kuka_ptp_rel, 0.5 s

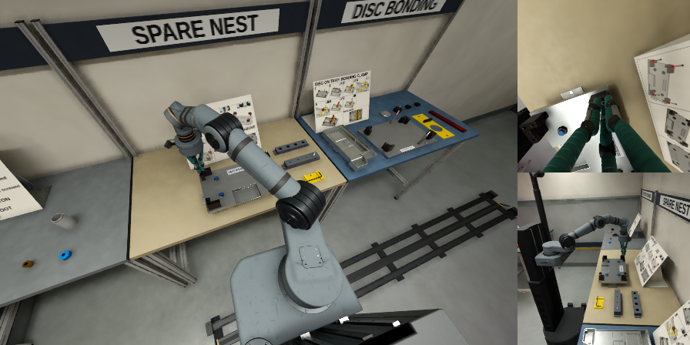R joints 11 -46 61 48 -25 84 73, 627 253 105, 0 0 -100, 89 45 0, 8. Torso joints 817. Base. Head -17 52. Camera 12 147 785, 59 -18 -78, -29 -96 0

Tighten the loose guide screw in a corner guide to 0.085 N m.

PTP_REL {A1 -0.04, A2 0.04, A3 0.38, A4 -0.76, A5 -0.28, A6 0.72, A7 31.78}
GRIP(0.0)
